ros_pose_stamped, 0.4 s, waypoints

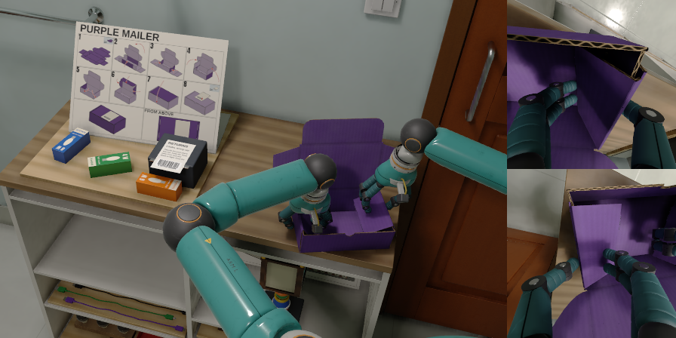R 632 1 73, 17 14 -98, -9 99 13, 35, tips 0 -27 146, 12 25 150, -12 25 147. L 611 175 22, 31 3 -95, -12 99 -1, 41, tips 0 29 145, 12 -28 146, -12 -29 147. Base. Camera -350 329 995, 76 -2 -64, 0 -100 4
right_pose: {position: {x: 0.6319, y: 0.0006, z: 0.0726}, orientation: {x: -0.040, y: 0.993, z: 0.068, w: 0.086}}
right_gripper: {position: 0.0349}
right_thumb: {thumb_x: 0.0000, thumb_y: -0.0269, thumb_z: 0.1458}
right_index: {index_x: 0.0115, index_y: 0.0250, index_z: 0.1499}
right_middle: {middle_x: -0.0115, middle_y: 0.0252, middle_z: 0.1465}
left_pose: {position: {x: 0.6110, y: 0.1751, z: 0.0221}, orientation: {x: -0.062, y: 0.986, z: 0.005, w: 0.157}}
left_gripper: {position: 0.0407}
left_thumb: {thumb_x: 0.0000, thumb_y: 0.0292, thumb_z: 0.1454}
left_index: {index_x: 0.0115, index_y: -0.0283, index_z: 0.1461}
left_middle: {middle_x: -0.0115, middle_y: -0.0289, middle_z: 0.1468}
base: {forward: 0.0000, left: 0.0000, turn_left: 0.000}

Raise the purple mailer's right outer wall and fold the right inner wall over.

right_pose: {position: {x: 0.6330, y: -0.0067, z: 0.0668}, orientation: {x: -0.061, y: 0.980, z: 0.174, w: 0.076}}
right_gripper: {position: 0.0167}
right_thumb: {thumb_x: 0.0000, thumb_y: -0.0223, thumb_z: 0.1449}
right_index: {index_x: 0.0115, index_y: 0.0203, index_z: 0.1465}
right_middle: {middle_x: -0.0115, middle_y: 0.0232, middle_z: 0.1465}
left_pose: {position: {x: 0.6110, y: 0.1754, z: 0.0194}, orientation: {x: -0.061, y: 0.986, z: 0.005, w: 0.157}}
left_gripper: {position: 0.0466}
left_thumb: {thumb_x: 0.0000, thumb_y: 0.0313, thumb_z: 0.1453}
left_index: {index_x: 0.0115, index_y: -0.0327, index_z: 0.1472}
left_middle: {middle_x: -0.0115, middle_y: -0.0321, middle_z: 0.1468}
base: {forward: 0.0001, left: 0.0000, turn_left: 0.000}
